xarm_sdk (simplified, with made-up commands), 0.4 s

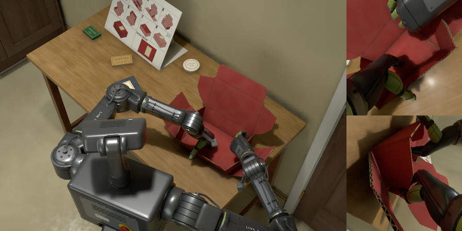R 484 -276 62, 80 -18 -57, 23 97 1, 0, tips 16 40 123, 18 53 126, 8 53 125, -14 57 119, -28 70 110. L 399 -117 32, -28 12 -95, -88 36 30, 96, tips 15 12 123, 21 -105 125, 4 -98 125, -12 -107 121, -28 -105 102. Base. Camera -481 -414 1497, 54 26 -80, 41 -91 -1
right.set_servo_cartesian([484.2, -276.1, 62.5, 179.0, 55.4, 165.8])
right.set_gripper_position(0)
right.move_thumb(16.5, 40.3, 123.3)
right.move_index(18.4, 53.0, 125.8)
right.move_middle(7.7, 53.4, 124.8)
right.move_ring(-13.8, 57.1, 119.3)
right.move_little(-28.0, 70.4, 109.7)
left.set_servo_cartesian([398.8, -117.1, 32.1, 162.3, 0.1, -112.0])
left.set_gripper_position(850)
left.move_thumb(15.1, 12.3, 122.6)
left.move_index(21.0, -104.7, 124.6)
left.move_middle(3.8, -98.2, 124.9)
left.move_ring(-12.3, -106.6, 121.5)
left.move_little(-28.4, -104.6, 102.1)
base.move(0.0, 0.0, 0.0)

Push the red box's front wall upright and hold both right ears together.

right.set_servo_cartesian([494.7, -279.5, 64.3, 178.2, 59.9, 165.1])
right.move_thumb(17.7, 54.1, 117.9)
right.move_index(18.9, 42.5, 121.8)
right.move_middle(6.4, 45.8, 120.8)
right.move_ring(-14.4, 62.6, 124.8)
right.move_little(-27.2, 70.1, 109.7)
left.set_servo_cartesian([394.4, -114.2, 17.7, 158.8, 0.1, -112.2])
left.move_thumb(15.0, 12.0, 122.7)
left.move_index(21.8, -108.0, 123.1)
left.move_middle(5.1, -121.1, 123.0)
left.move_ring(-12.5, -106.3, 121.4)
left.move_little(-28.4, -104.7, 102.2)
base.move(0.0, -0.1, 0.0)
